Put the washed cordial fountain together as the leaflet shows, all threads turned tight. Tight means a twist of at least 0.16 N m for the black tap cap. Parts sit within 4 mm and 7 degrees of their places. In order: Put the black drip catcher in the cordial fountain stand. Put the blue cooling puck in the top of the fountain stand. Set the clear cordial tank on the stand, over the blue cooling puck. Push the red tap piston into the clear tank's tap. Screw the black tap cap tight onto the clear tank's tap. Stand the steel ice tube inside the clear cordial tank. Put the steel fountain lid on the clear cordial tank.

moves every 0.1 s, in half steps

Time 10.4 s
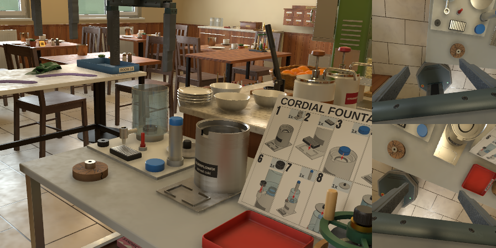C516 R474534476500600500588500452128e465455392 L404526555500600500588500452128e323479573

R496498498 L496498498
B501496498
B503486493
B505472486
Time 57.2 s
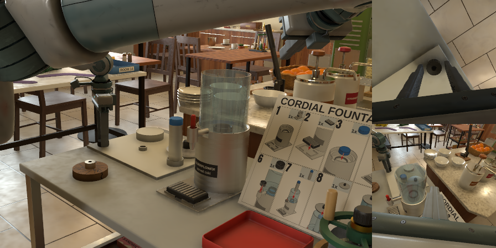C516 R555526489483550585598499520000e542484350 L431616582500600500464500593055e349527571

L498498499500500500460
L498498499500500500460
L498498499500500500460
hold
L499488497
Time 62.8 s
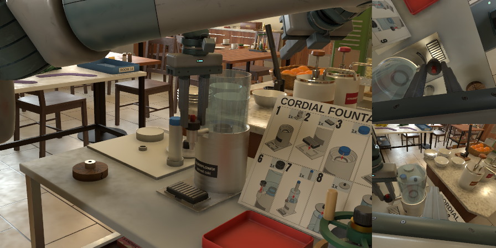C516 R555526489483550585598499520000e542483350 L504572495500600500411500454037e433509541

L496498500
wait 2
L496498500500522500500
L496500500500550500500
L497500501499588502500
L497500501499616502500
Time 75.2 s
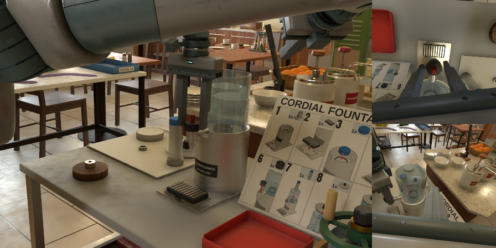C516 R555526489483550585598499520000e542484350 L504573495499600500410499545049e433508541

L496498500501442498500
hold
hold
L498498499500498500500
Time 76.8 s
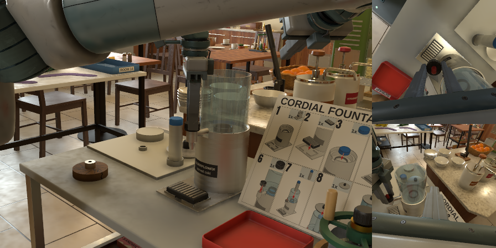C516 R555526489483550585598499520000e542484350 L504573495500600500503500600037e432508542

L498498499500648500500
L496498498499648502500
L496498498499650502500
L496498498499650502500
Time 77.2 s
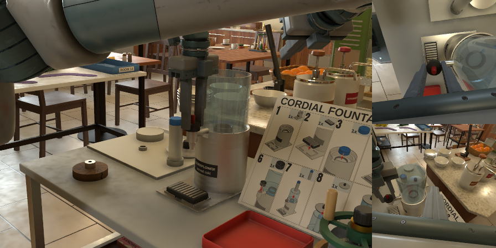C516 R555526489483550585598499520000e542484350 L504573495500600500575500566037e432508541

L496498500499650502500
L496498500499650502500
L496498500499650502500
L496498500499648502500
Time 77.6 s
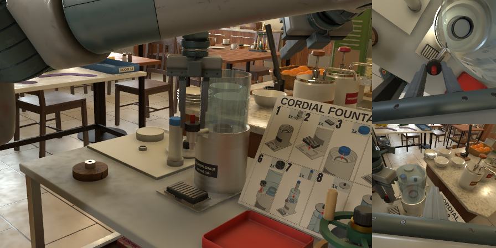C516 R555526489483550585598499520000e542484350 L504573495500600500599500489037e432508542

L496498500499648502500
L496498500500648500500
L496498498500650500500
L496498498500650500500
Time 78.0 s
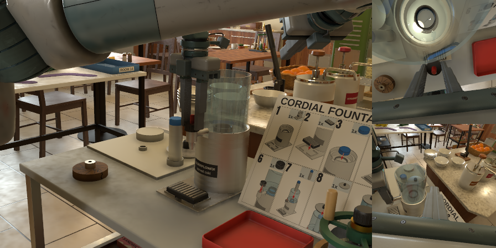C516 R555526489483550585598499520000e542484350 L504573495500600500560500420037e432508542

L496498498500650500500
L496498498500650500500
L496498498502642501500
L496498498502602501500
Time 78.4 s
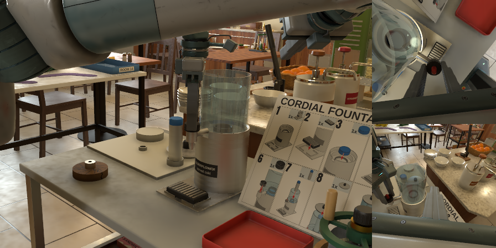C516 R555526489483550585598499520000e542484350 L504573495500600500483500401037e432508542

L496498500500558500500
hold
hold
L497498501
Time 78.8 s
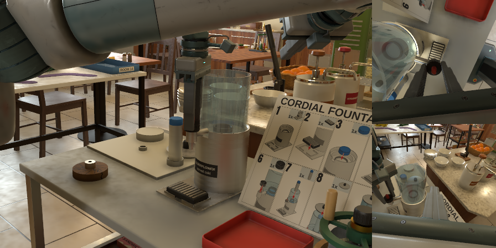C516 R555526489483550585598499520000e542484350 L504573495500600500467500406037e432508542

hold
hold
L498498499502478501512
L498498499502450501500
L498498499502412501500
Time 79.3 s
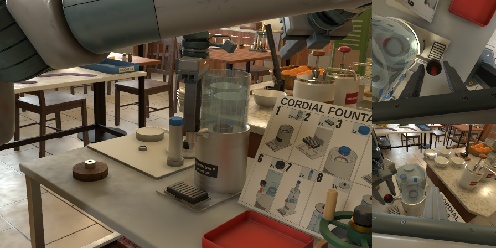C516 R555526489483550585598499520000e542484350 L504573495499600500481500402049e433508541

L496498500500382500500
L496498500501364498500
L496498500501356498500
L497498501500352500500
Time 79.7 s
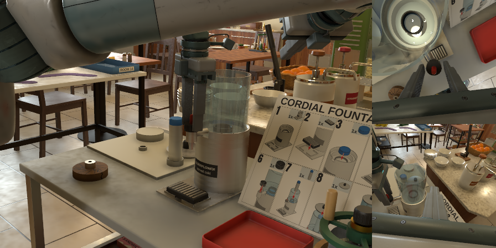C516 R555526489483550585598499520000e542484350 L504573495500600500552500415049e433508541

L498498499500352500500
L498498499500352500500
L496498498500352500500
L496498500501352498500
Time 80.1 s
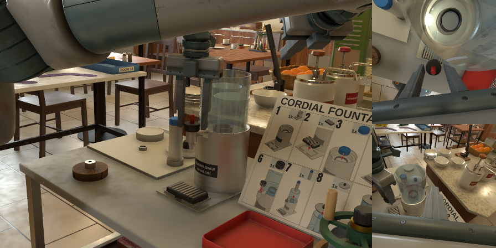C516 R555526489483550585598499520000e542484350 L504573495499600500598501480049e433508541

L496498500501352498500
L497498501501352498500
L498498499500350500500
L498498499500350500500
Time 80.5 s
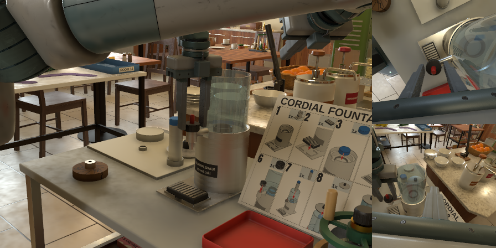C516 R555526489483550585598499520000e542484350 L504573495500600500581500559049e433508541

L496498498500352500500
L496498500501352498500
L496498500501352498500
L497498501501352498500
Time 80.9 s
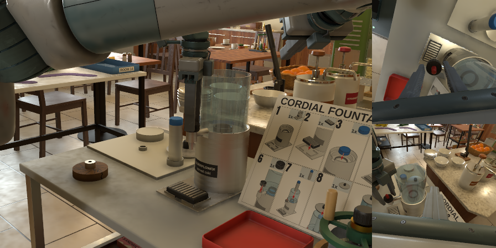C516 R555526489483550585598499520000e542484350 L504573495500600500512500599049e432508542

L498498499500352500500
L498498499500352500500
L498498499500352500500
L496498500500350500500e503508497
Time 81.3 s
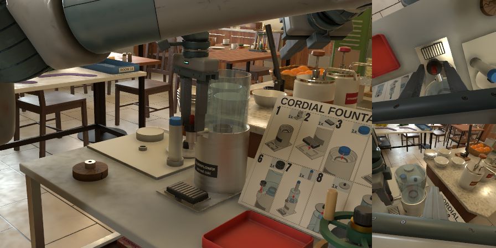C516 R555526489483550585598499520000e542484350 L504573495500600500444500583049e433508541

L496498500500358500500
L496498500500396500500
hold
hold
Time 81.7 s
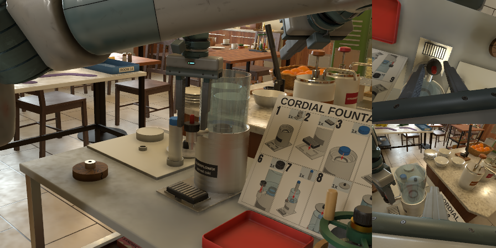C516 R555526489483550585598499520000e542484350 L504573495500600500405500532049e432509542

hold
hold
hold
L498498499500522500460
L498498499500548500460
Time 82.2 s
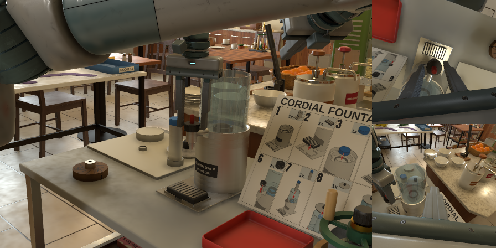C516 R555526489483550585598499520000e542484350 L504573495500600500405500532047e432509541

L498498499500584500460
L497498501500610500490
L497498501500626500490
L497498501500632500490
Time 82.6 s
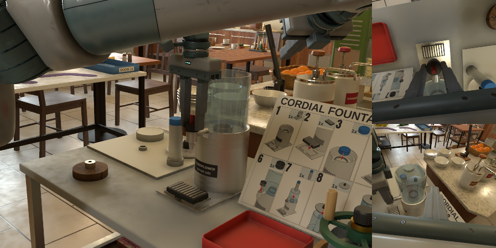C516 R555526489483550585598499520000e542484350 L504573495499600500435500576037e433509541

L497498501500634500500
L496498500500634500500
L496498498498636499500
L496498498498636499500
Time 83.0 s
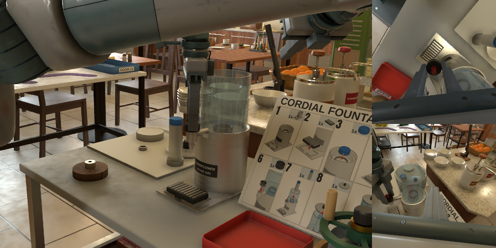C516 R555526489483550585598499520000e542484350 L504573495500600500503500600037e433509541

L496498498498636499500
L496498498500636500500
L496498498500634500500
L498498499500634500500
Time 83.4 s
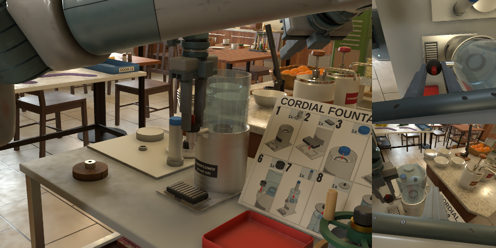C516 R555526489483550585598499520000e542484350 L504573495500600501571500571037e433508541

L498498499499634502500
L497498501499636502500
L496498500499636502500
L496498500499636502500
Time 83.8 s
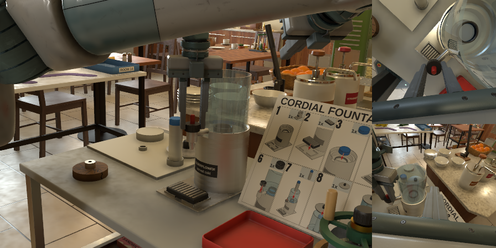C516 R555526489483550585598499520000e542484350 L504573495500600500600500504037e433508541

L496498500499636502500
L496498500499632502500
L496498500499620502500
L496498498499604502500
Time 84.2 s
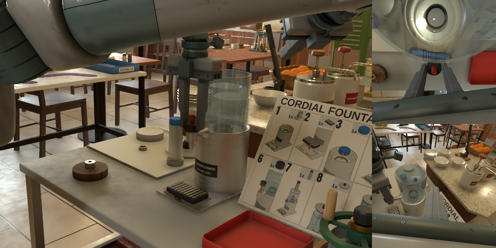C516 R555526489483550585598499520000e542484350 L504573495500600500577500436037e432508542

L496498498500582500500
L496498498500562500500
L498498499500540500500
hold
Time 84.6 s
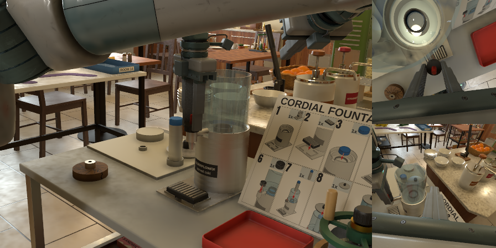C516 R555526489483550585598499520000e542484350 L504573495500600500547500412037e432508542

hold
hold
hold
L498496499500502500512
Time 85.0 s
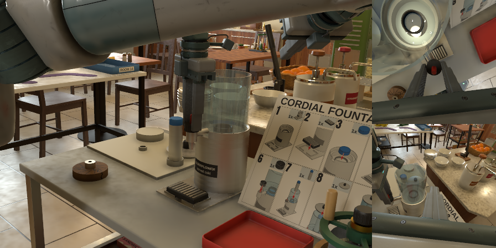C516 R555526489483550585598499520000e542484350 L504573495500600500544500410037e432508542

hold
hold
L496498500
L496496500
L496482500
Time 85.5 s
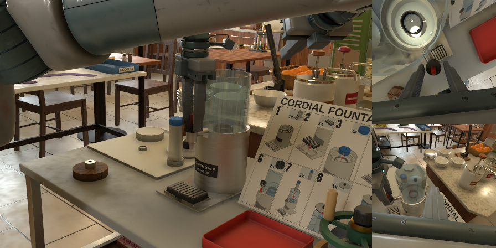C516 R555526489483550585598499520000e542484350 L504573495500600500543500410049e432508542

L496462500
L488434508
L477420518500498500500
L458428543
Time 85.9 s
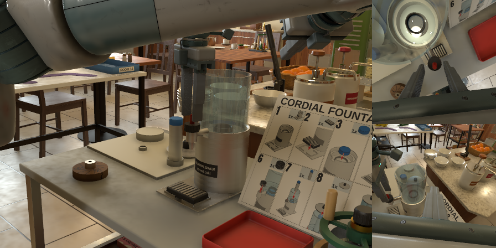C516 R555526489483550585598499520000e542484350 L503565496500600500544500410049e431504543

L442450564500496500500
L435480590500494500500
L435506607499494502500
L446526616499492502500
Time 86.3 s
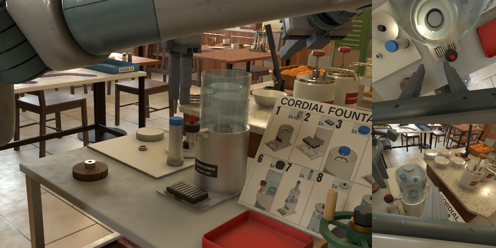C516 R555526489483550585598499520000e542484350 L494560509500600500546500411049e421501552

L459536622499492502500
L475540624502492501500
L490542626502494501500
L502548623502494501500
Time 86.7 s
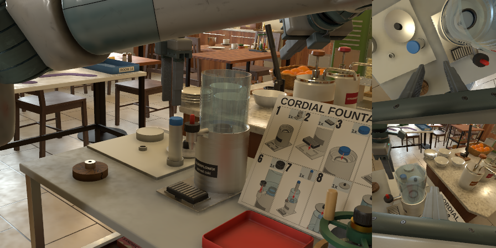C516 R555526489483550585598499520000e542484350 L490566529499600500550500413049e410505559

L514550615
L515550587501496498500
L513546556
L505532528
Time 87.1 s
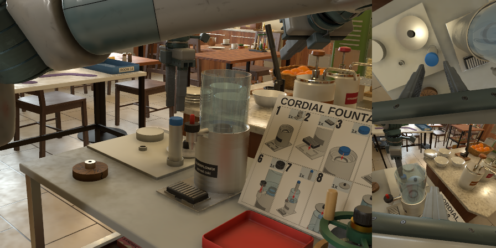C516 R555526489483550585598499520000e542484350 L492574544499600499552500414049e408510560

hold
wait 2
L498498499
hold
hold
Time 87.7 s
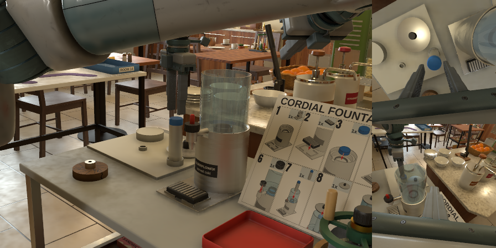C516 R555526489483550585598499520000e542484350 L493577546500600500552500414049e408511560

hold
L499496497
hold
hold
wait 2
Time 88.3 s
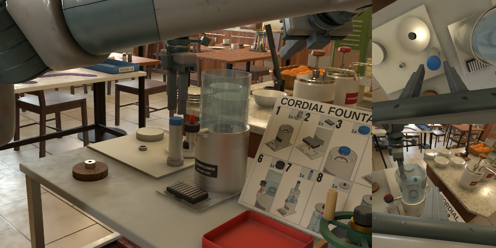C516 R555526489483550585598499520000e542484350 L493577545500600500552500414049e409511560

L496512500500500500513
L496526500
L496546500
L497558501
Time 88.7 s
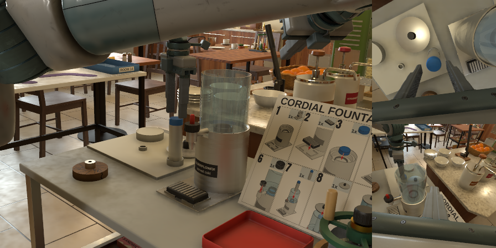C516 R555526489483550585598499520000e542484350 L493580545500600500552500414062e409513559

L497568501
L498572499
L498562499
L498550499
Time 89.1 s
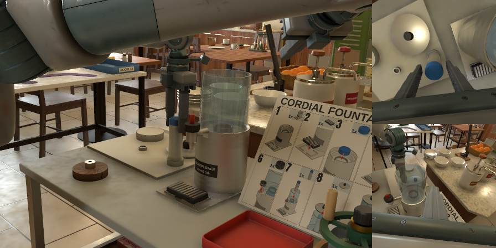C516 R555526489483550585598499520000e542484350 L493591545499600500552500414062e409519559

L496528498
hold
hold
hold
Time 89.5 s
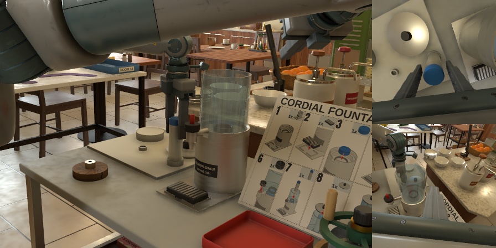C516 R555526489483550585598499520000e542484350 L493595545500600500552500414062e409521559

hold
L497498501500500500460
L497498501500500500460
L498498499500500500460
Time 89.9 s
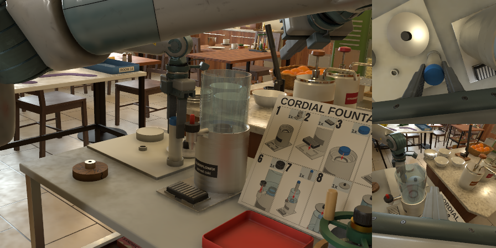C516 R555526489483550585598499520000e542484350 L493595545500600500552500414041e409521559

L498498499500500500490
L498488499500500500490
L498468499501500498490
L498434499
L498396499
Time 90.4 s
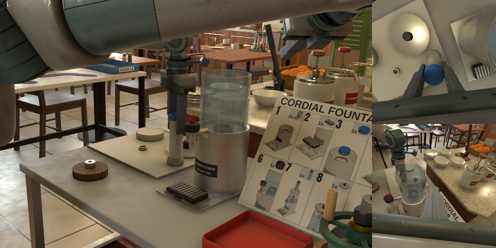C516 R555526489483550585598499520000e542484350 L493590545500600500552500414041e409519559

L499366497500498500500
L501352494
L504348491
L509348489500498500500
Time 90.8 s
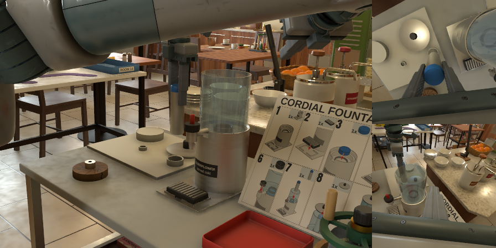C516 R555526489483550585598499520000e542484350 L494570545500600500552500415041e410507559

L513348484500496500500
L518348479500496500500
L521350476500496500500e537408464
L525352472500494500500e539392454
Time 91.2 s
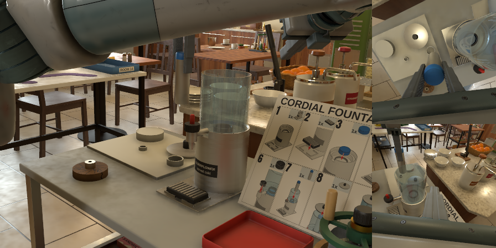C516 R555526489483550585598499520000e542484350 L497543541500600500554500416041e414494555

L531354468500494500500e541390444
L535358463500492500500e549392432
L545362456501492498500e554396419
L554370449503490499500e568408403
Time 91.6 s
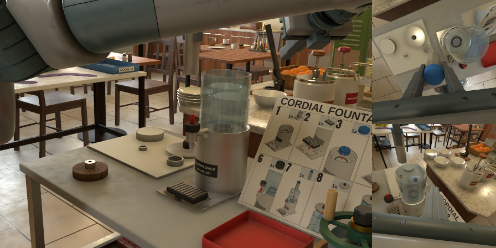C516 R555526489483550585598499520000e542484350 L504521535499600499558500419041e420476546

L566386437503488499500e580428389
L578410425501488498500e595452373
L585450419501488498500e598480372
L582498420501488498500e590506386
